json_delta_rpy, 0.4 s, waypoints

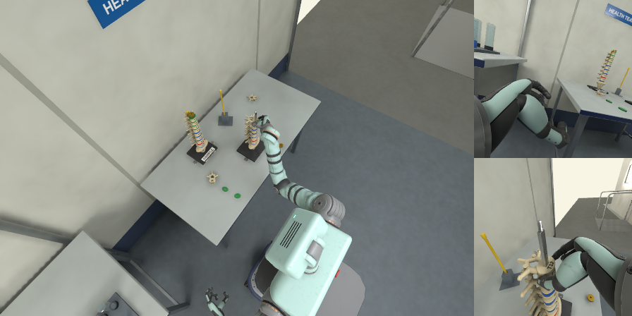R 596 -483 1007, 74 -1 -67, -2 -100 0, 22, tips 14 15 104, 13 62 105, 5 38 53. L 296 269 764, 37 -85 -39, -93 -31 -20, 34, tips 13 -7 93, 13 -72 93, 5 -37 62. Base. Camera 200 171 2056, 30 -35 -89, -81 -59 -4

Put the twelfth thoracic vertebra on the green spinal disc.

{"right": {"position": {"x": 0.0, "y": -0.1, "z": -2.6}, "rotation": {"roll": -0.1, "pitch": 0.2, "yaw": 0.1}, "grip": 0.09, "thumb": {"thumb_x": -0.8, "thumb_y": 6.8, "thumb_z": 0.1}, "index": {"index_x": 0.0, "index_y": -4.1, "index_z": 0.0}, "middle": {"middle_x": 0.0, "middle_y": -0.5, "middle_z": 0.7}}, "left": {"position": {"x": 0.1, "y": 0.0, "z": -0.1}, "thumb": {"thumb_x": 0.8, "thumb_y": 0.0, "thumb_z": -0.4}, "index": {"index_x": 0.0, "index_y": -0.2, "index_z": 0.0}, "middle": {"middle_x": 0.0, "middle_y": 0.2, "middle_z": 0.1}}, "base": {"forward": 0.1, "left": -0.1, "turn_left": 0.0}}
